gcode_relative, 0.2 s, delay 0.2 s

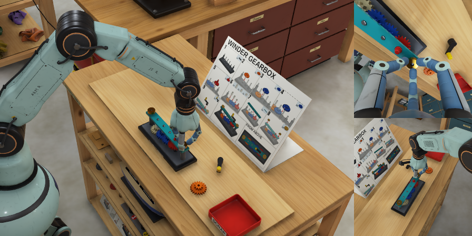R 437 -272 111, 0 0 -100, 9 -100 0, 20, tips 0 -19 146, 14 9 145, -16 9 146. Base. Camera -289 -1022 1222, 49 53 -69, 75 -66 2

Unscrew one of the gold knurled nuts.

G91 G1 X-0.2 Y0.4 Z-0.4 A0.3 B-0.3 C25.9 S0.0
M100 (thumb) 0.0 -5.5 3.2
M100 (index) 4.5 3.3 2.9
M100 (middle) -5.3 3.7 4.0
